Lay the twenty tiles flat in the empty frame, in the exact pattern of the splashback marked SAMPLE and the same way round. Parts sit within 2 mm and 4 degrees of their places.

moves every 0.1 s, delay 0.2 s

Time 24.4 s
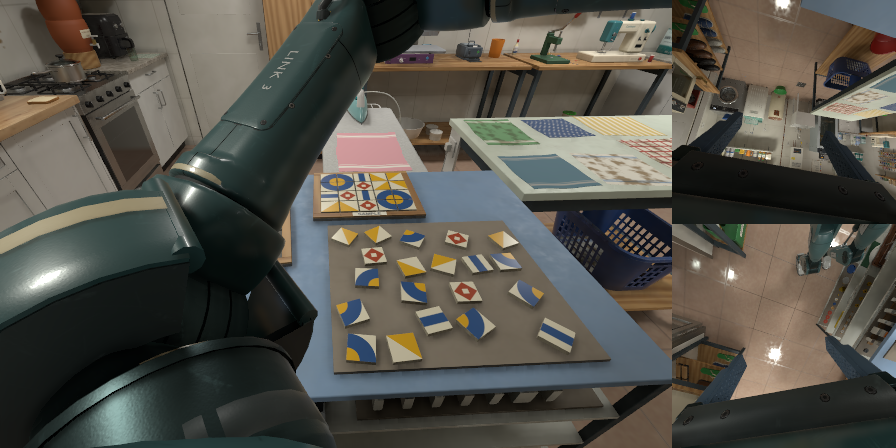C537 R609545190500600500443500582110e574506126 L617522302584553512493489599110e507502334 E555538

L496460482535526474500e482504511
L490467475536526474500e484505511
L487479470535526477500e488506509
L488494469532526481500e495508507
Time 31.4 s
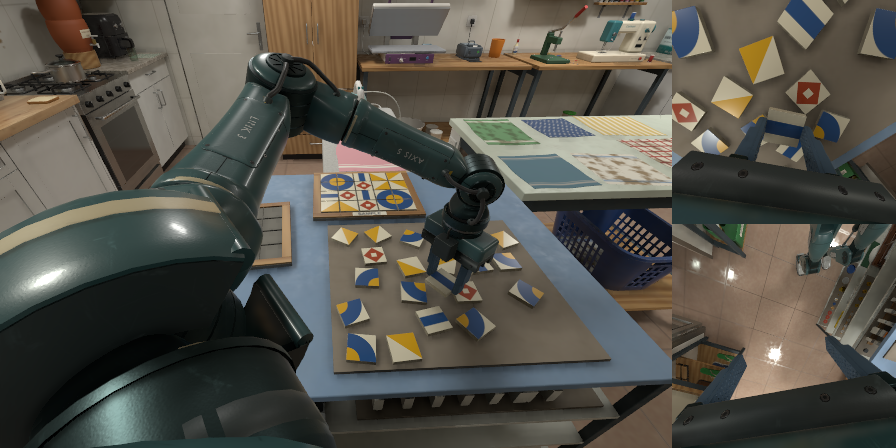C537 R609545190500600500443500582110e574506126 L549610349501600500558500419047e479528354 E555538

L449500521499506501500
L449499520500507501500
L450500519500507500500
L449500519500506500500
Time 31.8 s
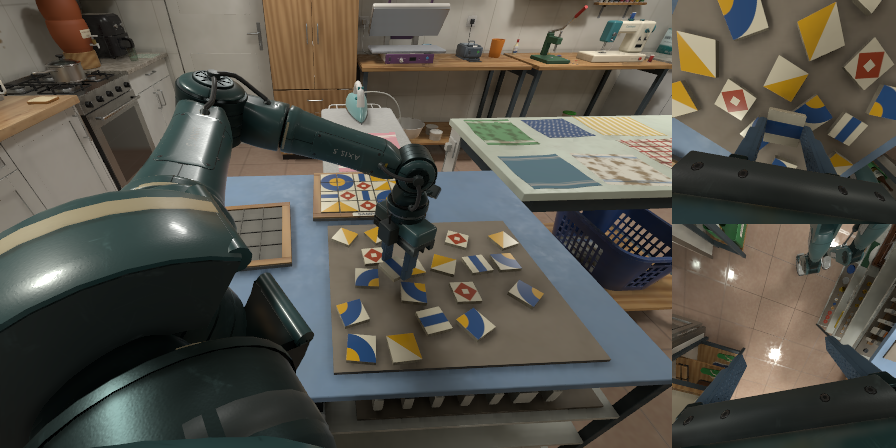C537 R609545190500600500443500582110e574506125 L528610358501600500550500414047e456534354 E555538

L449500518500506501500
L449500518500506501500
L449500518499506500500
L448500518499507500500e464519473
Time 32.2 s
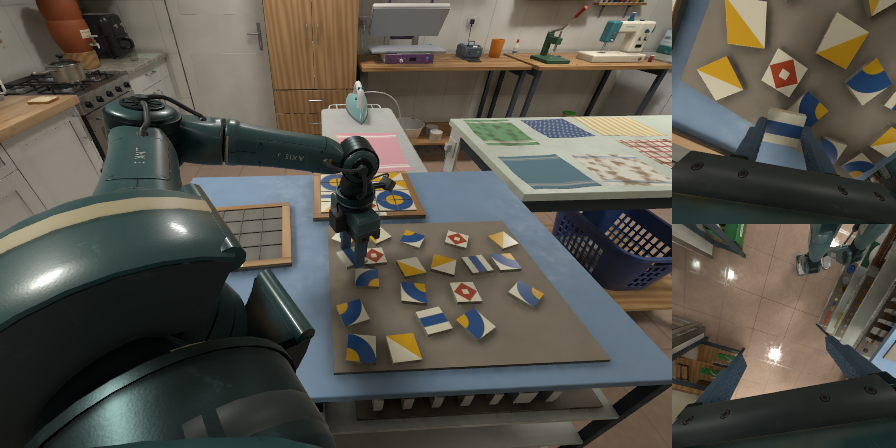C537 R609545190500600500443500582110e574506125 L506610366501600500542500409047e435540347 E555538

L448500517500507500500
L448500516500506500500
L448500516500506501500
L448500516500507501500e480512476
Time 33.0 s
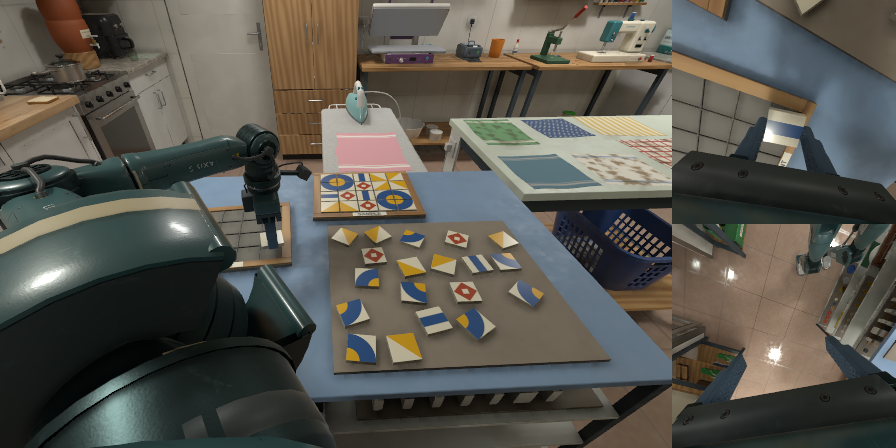C537 R609545190500600500443500582110e574506125 L462610380501600500524500403047e411552325 E555538

L454504512500506501500e493502489
L466507508500504501500
L480509505500503500500
L491507502
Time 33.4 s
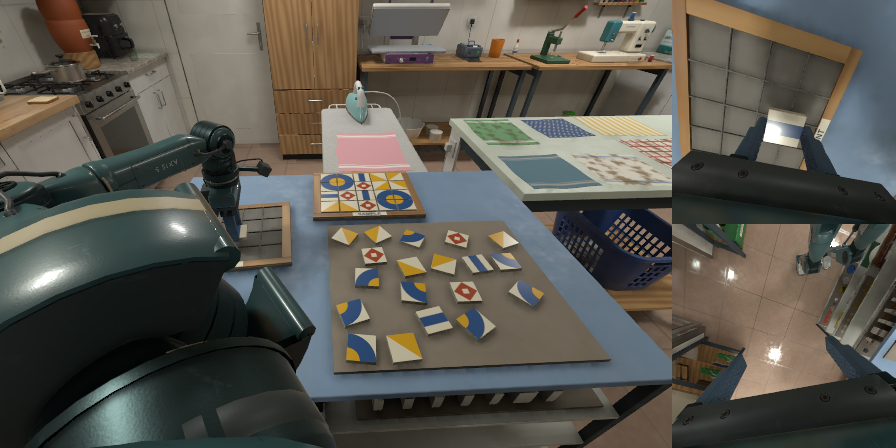C537 R609545190500600500443500582110e574506126 L441611386501600500516500401047e407554319 E555538

L498502501
hold
hold
hold
L500504503
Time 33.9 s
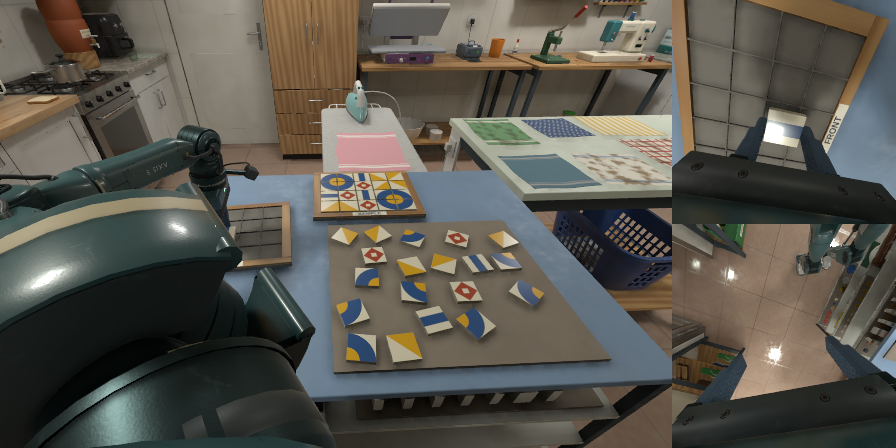C537 R609545190500600500443500582110e574506126 L436613387501600500514500401047e406554319 E555538

L500508506
L500509505
L501507502501500500500
L500506500
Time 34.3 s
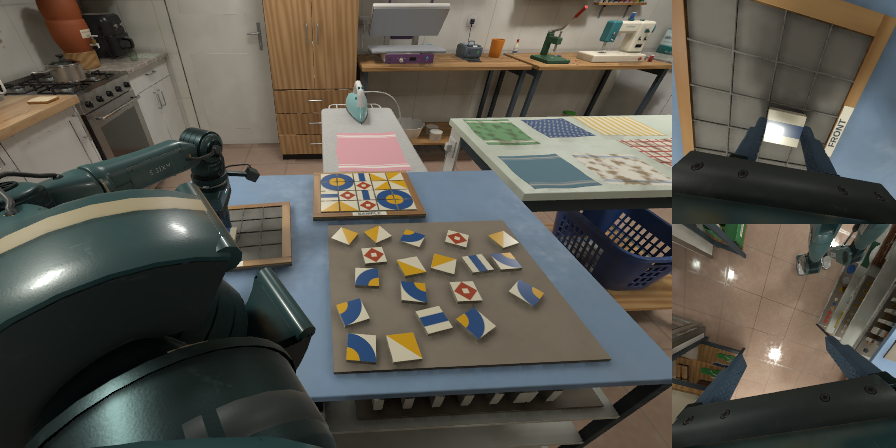C537 R609545190500600500443500582110e574506126 L436615389501600500513499401047e407554320 E555538

L500506499
L500505500
L500503500
hold
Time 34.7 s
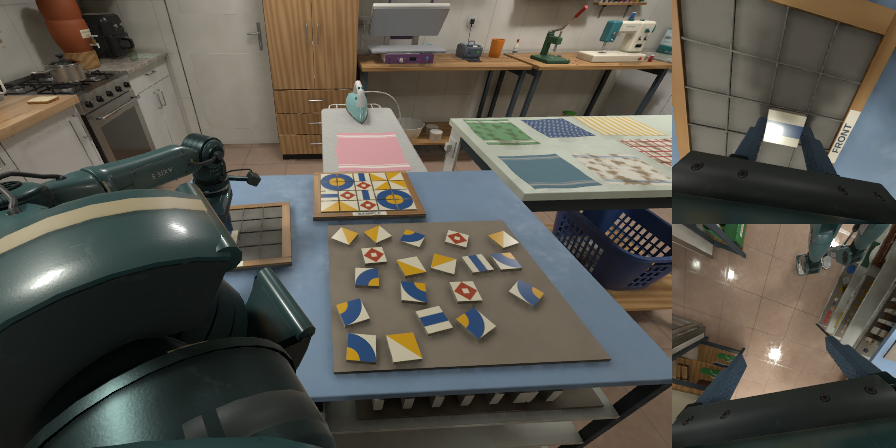C537 R609545190500600500443500582110e574506126 L436618389501600500514500401047e407554320 E555538

hold
L500501500500500500510
L500501500500500500506
hold
hold
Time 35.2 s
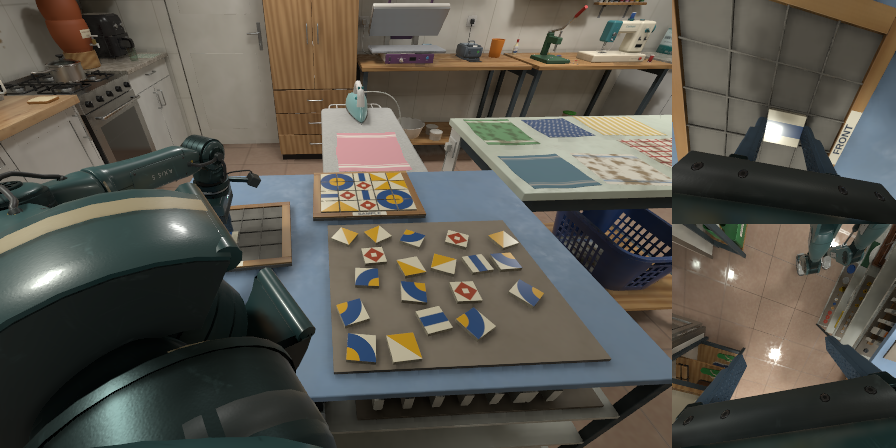C537 R609545190500600500443500582110e574506126 L436618389501600500513500401052e407554320 E555538

L501495500500500500506
L504487499e500500500
L514482497500499500500e501501501
L530481494500497500500e504499506
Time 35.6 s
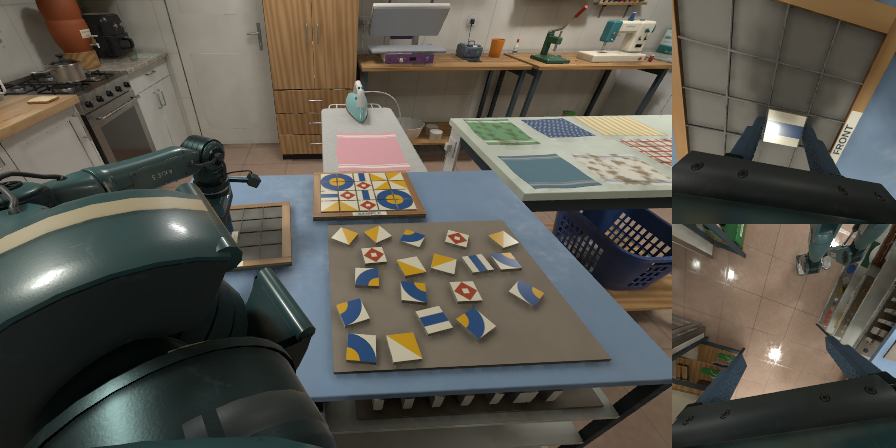C537 R609545190500600500443500582110e574506126 L436618389501600500514500401058e407554320 E555538

L544485491500496501500e507497511
L551490489500496501500e510496515
L553496487500495500500
L553499485500495500500
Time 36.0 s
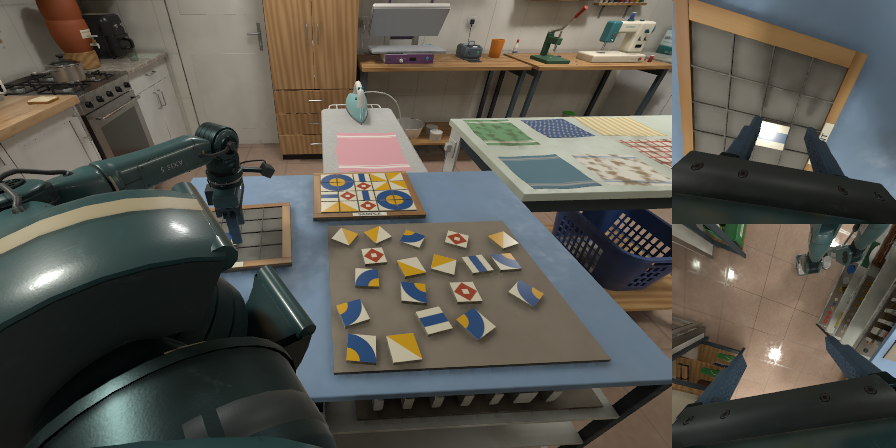C537 R609545190500600500443500582110e574506126 L447611387500600500517500401059e409554322 E555538

L553500484500495500500
L554500483500495500500
L552500483500495499500
L552500482500495499500
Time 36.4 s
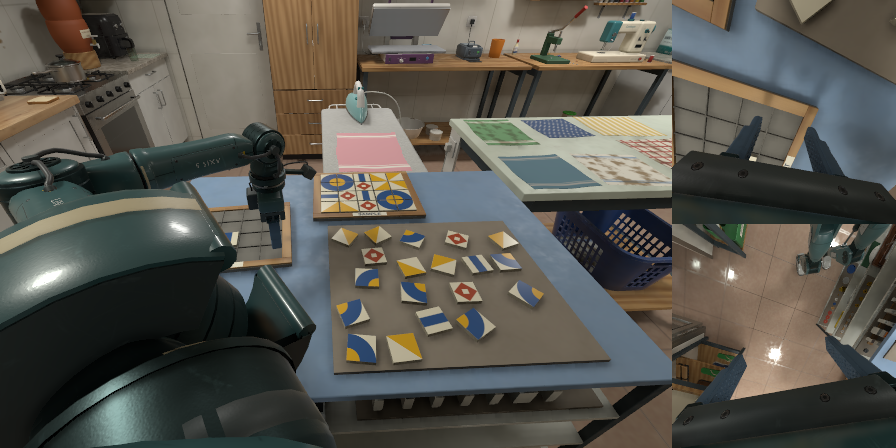C537 R609545190500600500443500582110e574506125 L470610380500600501524501403059e414550330 E555538

L551500480500495500500
L552500479500495500500
L551500479500495500500
L551500478500495499500
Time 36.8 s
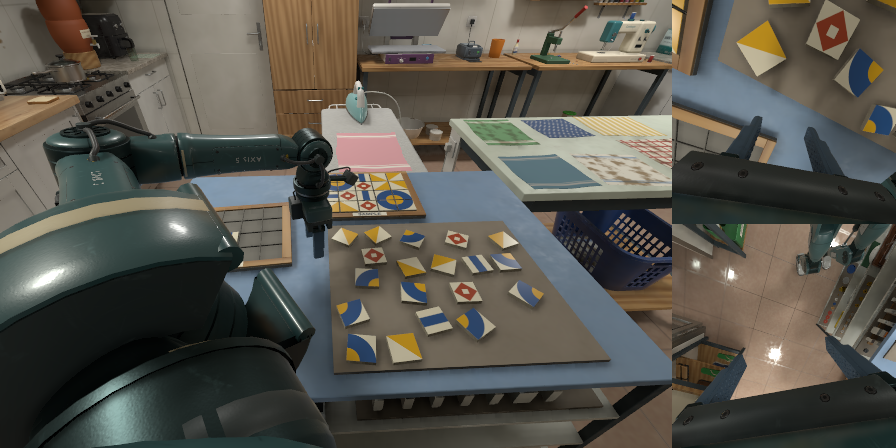C537 R609545190500600500443500582110e574506125 L492610373500600501530501405059e425544340 E555538

L550500476500495499500
L549500475500495499500
L549500475500495500500
L549500474500495500500e551489512
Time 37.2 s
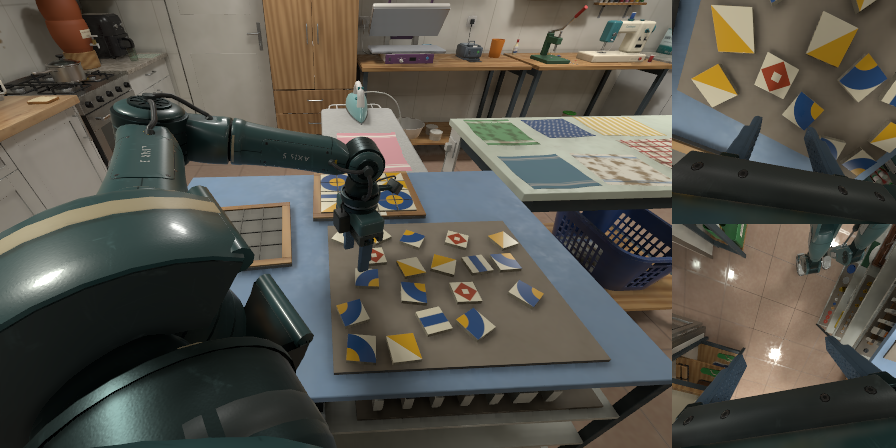C537 R609545190500600500443500582110e574506125 L513610363500600500537500407059e442538350 E555538

L549500473500495500500e552487508
L548499472501495499500
L548500470501495499500
L547501469500495499500
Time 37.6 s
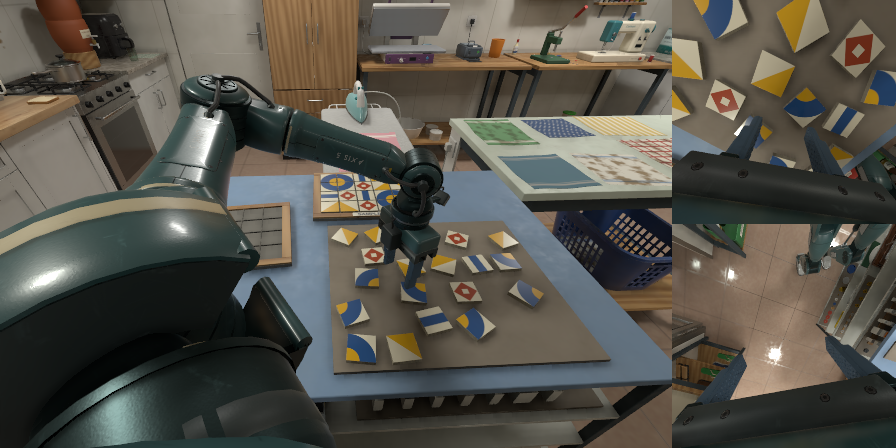C537 R609545190500600500443500582110e574506126 L534610352500600500544500410059e462533355 E555538

L545504470500496500500
L543506471500496500500
L533510476500496500500
L522513483
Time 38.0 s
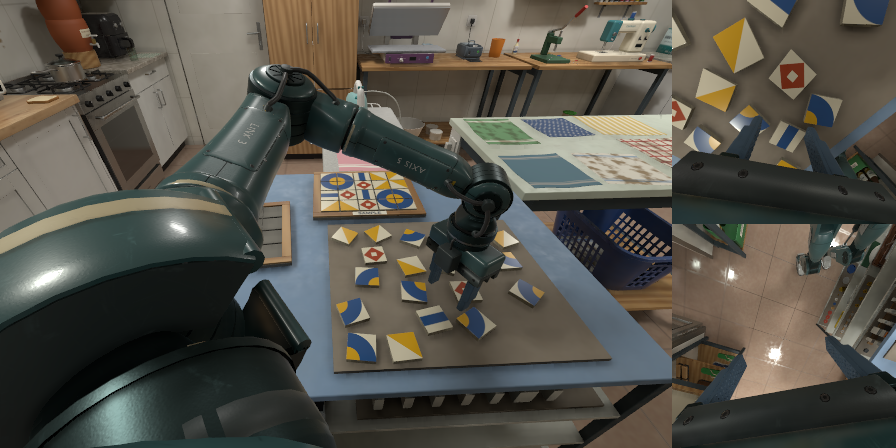C537 R609544190500600500443500582110e574506126 L554610339500600500550500413059e484532354 E555538

L510511492500499499500
L503506498
hold
hold
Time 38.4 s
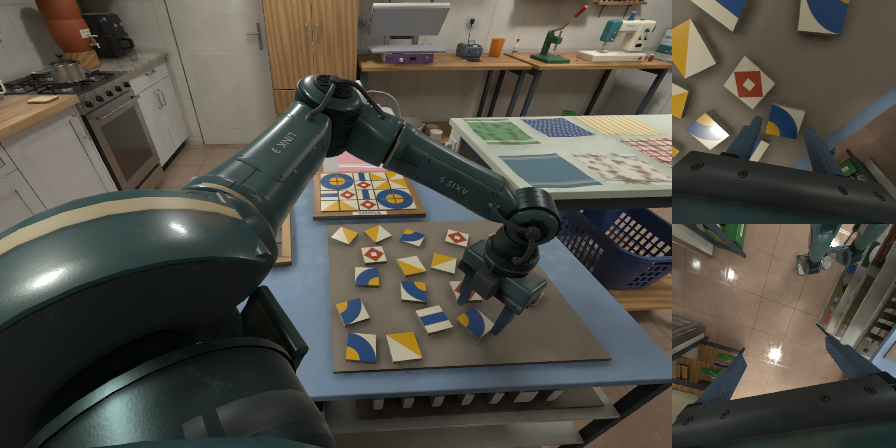C537 R609544190500600500443500582110e574506126 L564614331500600500553500415059e496534351 E555538

hold
L500506500500501500500
L499511500
L499511500500501500500
L500506500
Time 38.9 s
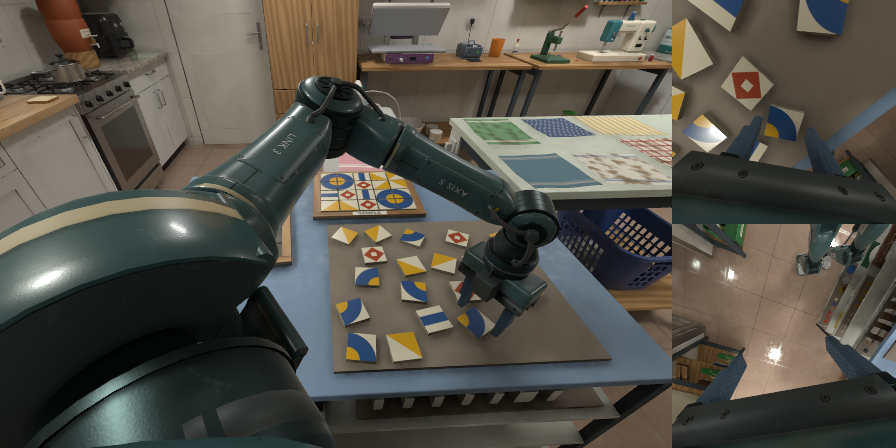C537 R609544190500600500443500582110e574506126 L564616331500600500553500415059e496535351 E555538

hold
hold
L500500500500500500479
hold
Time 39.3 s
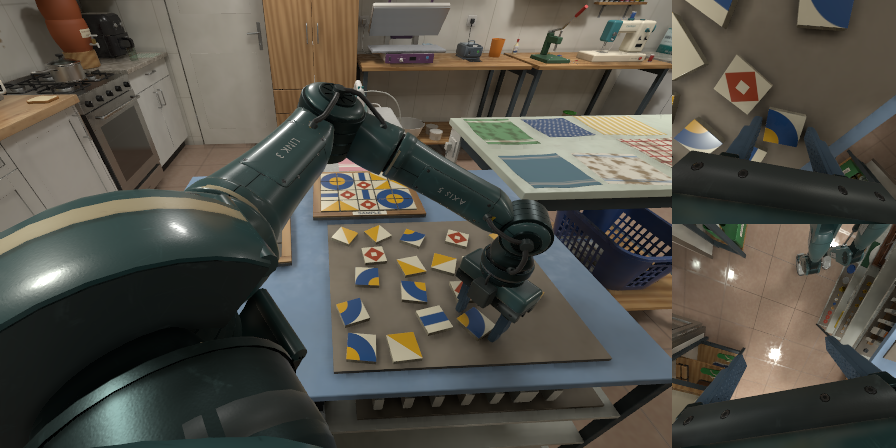C537 R609544190500600500443500582110e574506126 L564619331500600500552500415059e497536351 E555538

hold
hold
L500498500
L499491501e499492500
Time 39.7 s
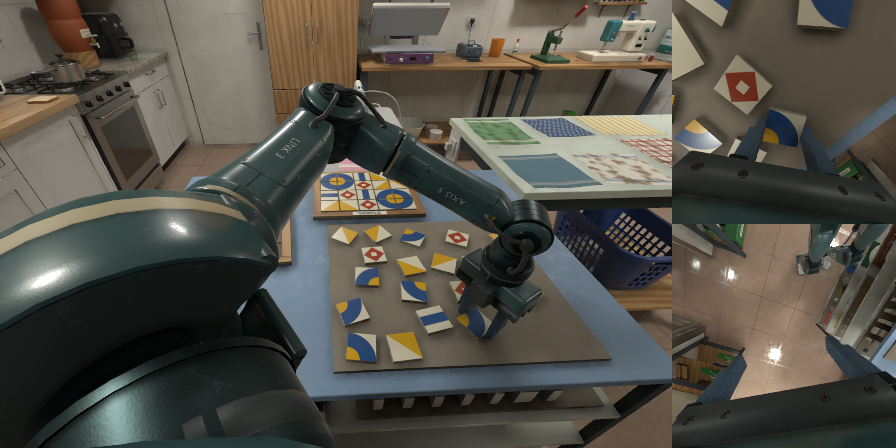C537 R609544190500600500443500582110e574506126 L564619331500600500552500415048e497536351 E555538

L496483503500499500500
L483479511500496500500
L468482520500493500500
L458487527500490500500
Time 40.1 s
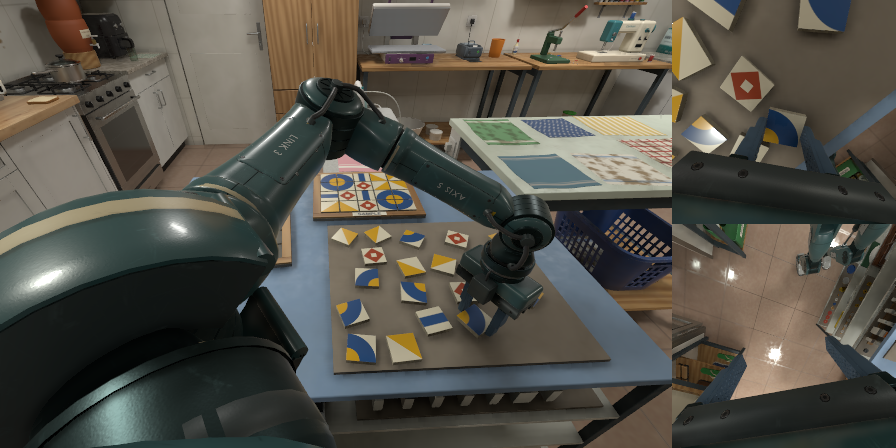C537 R609545190500600500443500582110e574506125 L563617332500600500552500415047e496534351 E555538

L454492529499489501500
L453497529499489501500
L453499529500489501500
L451500530501489500500
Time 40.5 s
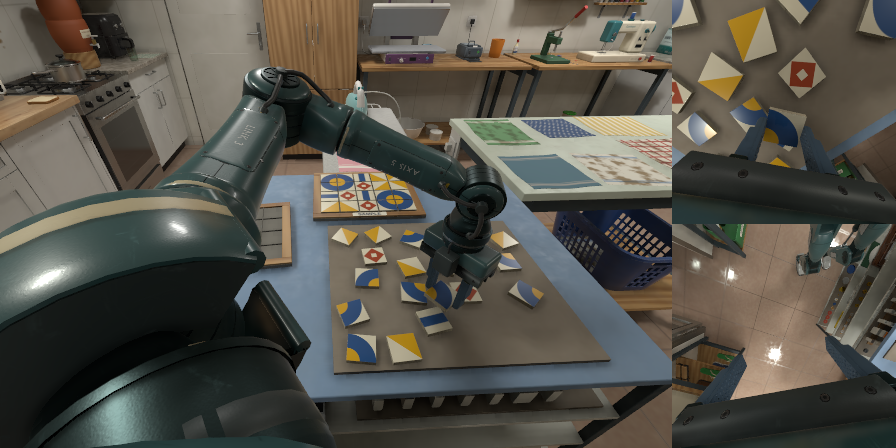C537 R609545190500600500443500582110e574506125 L547610342501600500563500423047e477532355 E555538

L451500530500489500500
L452500529500489500500
L452500529500489501500
L452500528500489501500
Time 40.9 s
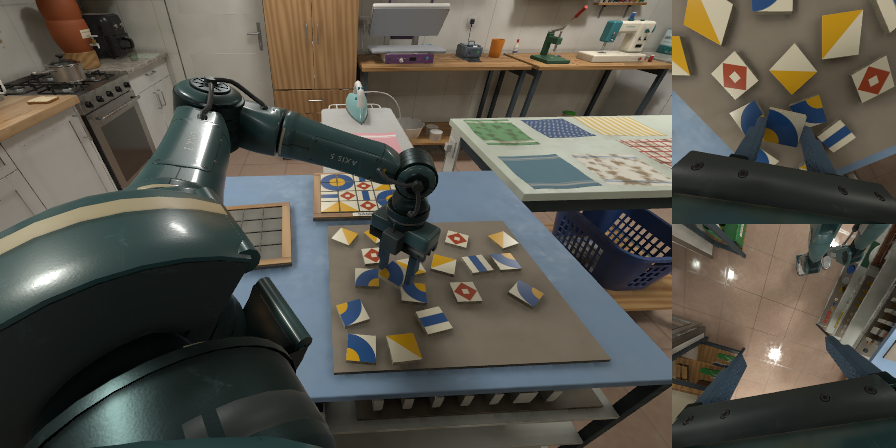C537 R609545190500600500443500582110e574506125 L527610354501600500575499433047e455536354 E555538

L453500528500489501500
L453500528501489500500
L452500528501488500500
L451500527500488500500e471512479
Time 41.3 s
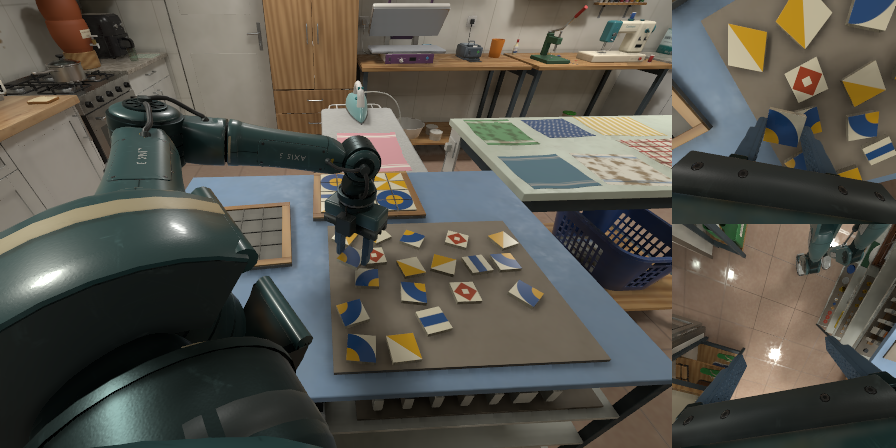C537 R609545190500600500443500582110e574506125 L507610367500600500585500447047e436540347 E555538

L451500527500489501500e475512481
L452500527500489501500e480512483
L451500527500489501500
L452500526500489500500
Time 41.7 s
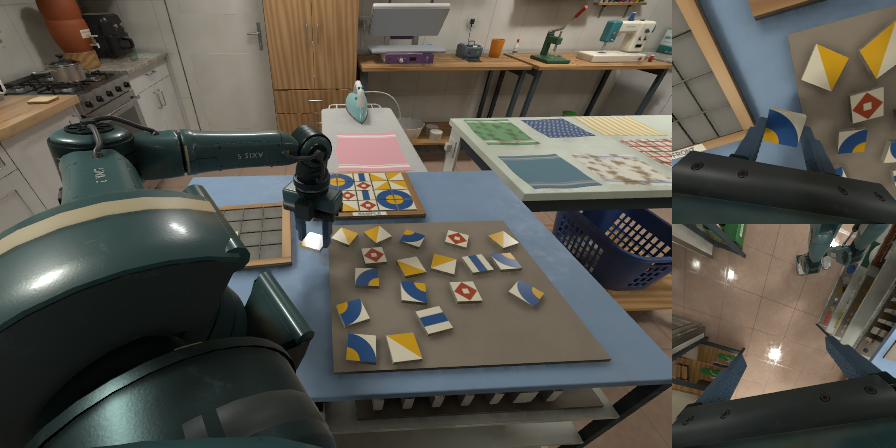C537 R609545190500600500443500582110e574506126 L487610378501600500592500461047e423545339 E555538

L451500526500489500500
L451499527501488500500
L452499526501488500500e495504495
L451500526501489501500e497504496
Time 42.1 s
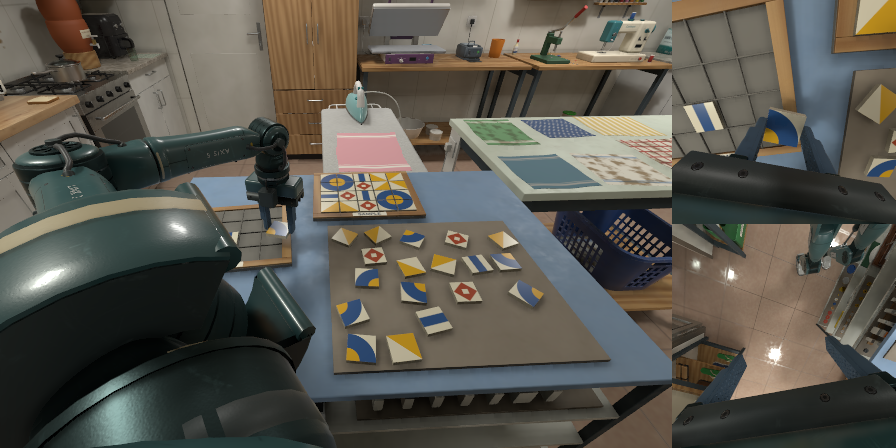C537 R609545190500600500443500582110e574506125 L466610390500600500597499477047e417548333 E555538

L450500526500489501500e501503500
L451500525500489501500
L451500525500489500500
L452503524501489500500
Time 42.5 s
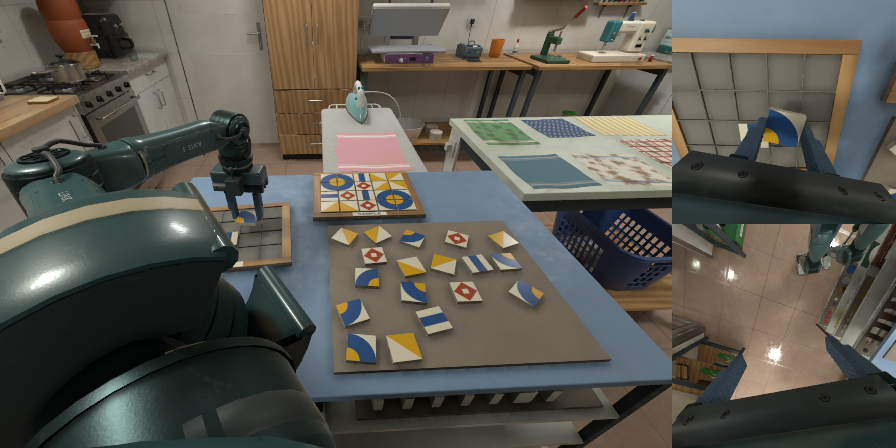C537 R609545190500600500443500582110e574506125 L445610401500600500600500494047e416550332 E555538

L457506522501490501500
L469509517501493501500
L481510511501496501500
L492507505
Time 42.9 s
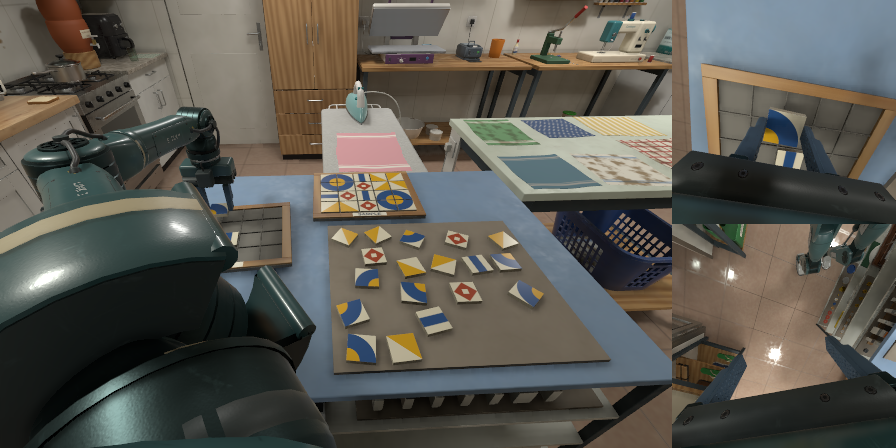C537 R609545190500600500443500582110e574506125 L425612410501600500600499510047e420547336 E555538

hold
L501500500500500500500
L500500500
hold
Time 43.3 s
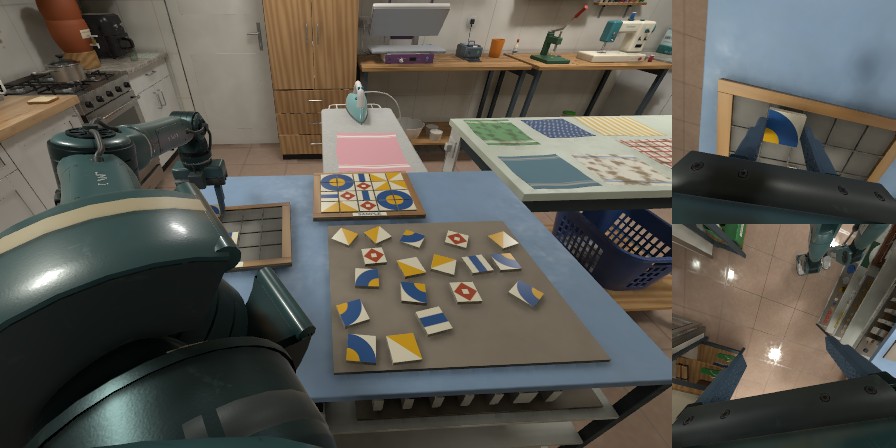C537 R609545190500600500443500582110e574506125 L420615413500600501599500513047e424546339 E555538

hold
L500505500
L499509499
L498510500
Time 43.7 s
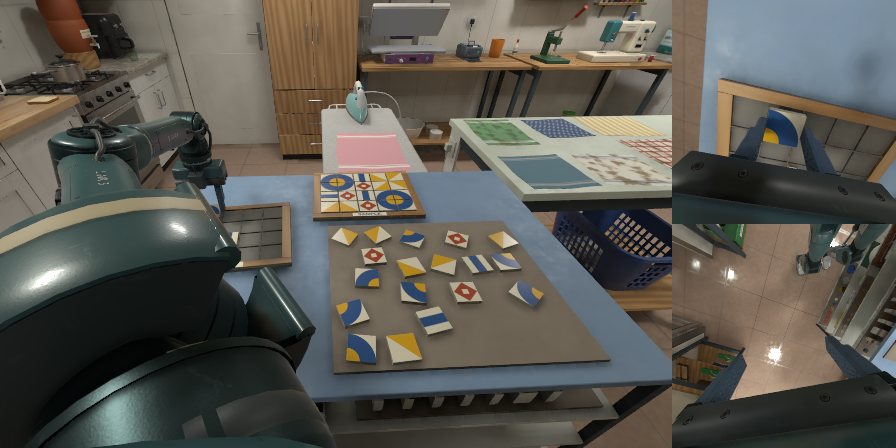C537 R609545190500600500443500582110e574506125 L420615413500600500599500513047e424546339 E555538

L499508500
L500505500
L500504500
hold
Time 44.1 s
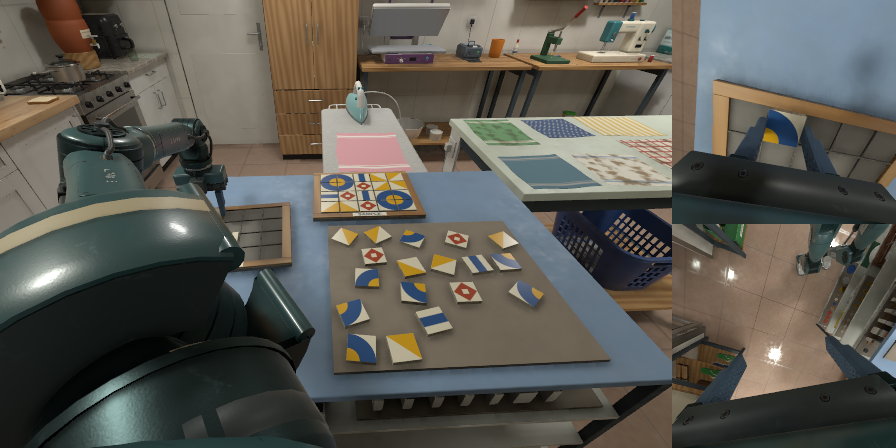C537 R609545190500600500443500582110e574506126 L419619413500600500599500513047e425545340 E555538

hold
hold
L500500500500499500510
L500500500500499500506
hold
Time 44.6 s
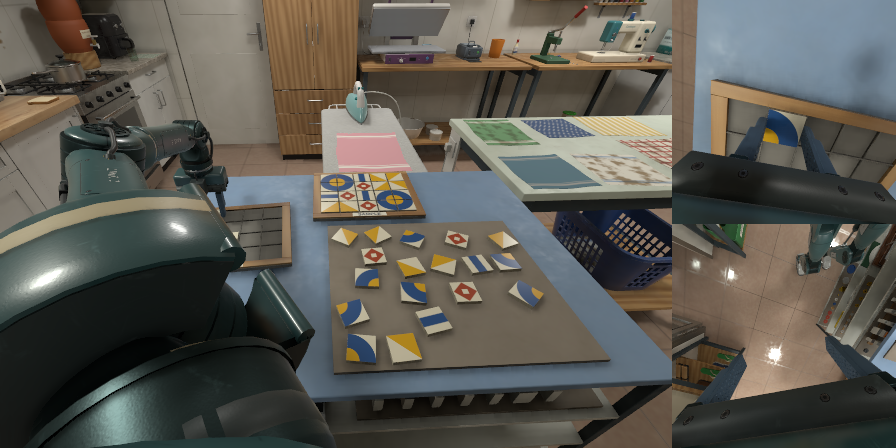C537 R609545190500600500443500582110e574506126 L419619413500600500599500513047e425545341 E555538

hold
L501496500500501500506
L504488499
L515482495500500500500
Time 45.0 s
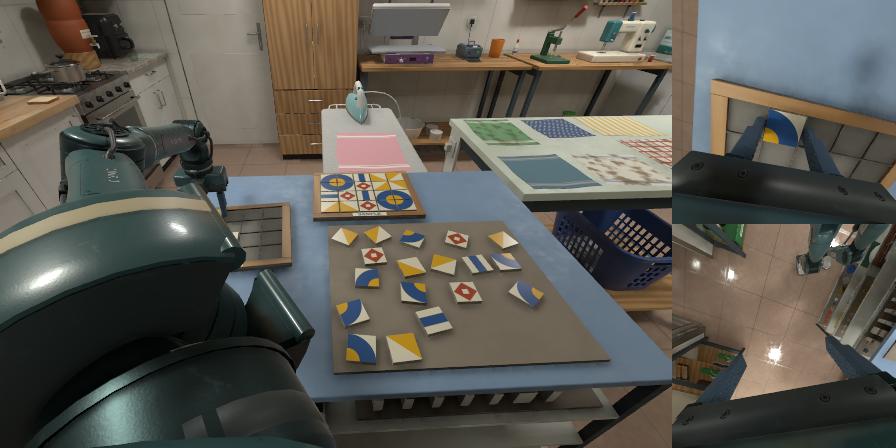C537 R609545190500600500443500582110e574506125 L419619413500600500599500514053e425545340 E555538

L530480489
L543484484
L550491481
L553497481
